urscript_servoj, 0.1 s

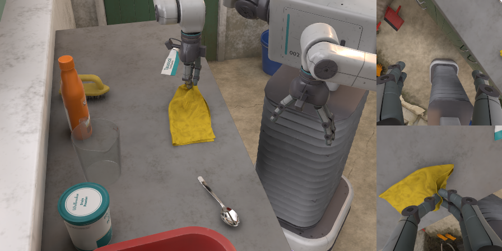R joints -15 109 34 124 -74 83 31, 418 -291 83, 5 1 -100, -98 -22 -5, 0, tips 0 -6 147, 12 6 147, -12 8 148. L joints 113 37 -83 98 -79 102 -27, 500 99 142, 0 0 -100, 0 -100 0, 126, tips 0 75 146, 12 -74 147, -12 -74 147. Torso joints 189. Camera 1333 311 843, -63 -42 -65, -55 83 -1
servoj([-0.2595, 1.9086, 0.5952, 2.1690, -1.2889, 1.4514, 0.5422]) # right
rq_move(255) # right
set_thumb([0.000, -0.006, 0.147]) # right
set_index([0.012, 0.006, 0.147]) # right
set_middle([-0.012, 0.008, 0.148]) # right
servoj([1.9659, 0.6465, -1.4563, 1.7112, -1.3817, 1.7764, -0.4771]) # left
rq_move(0) # left
set_thumb([0.000, 0.075, 0.146]) # left
set_index([0.012, -0.074, 0.147]) # left
set_middle([-0.012, -0.074, 0.147]) # left
set_torso([0.189])

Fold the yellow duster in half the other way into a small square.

servoj([-0.2603, 1.9273, 0.6084, 2.1544, -1.2663, 1.4538, 0.5040]) # right
set_thumb([0.000, 0.000, 0.145]) # right
set_index([0.012, 0.004, 0.146]) # right
set_middle([-0.012, 0.002, 0.146]) # right
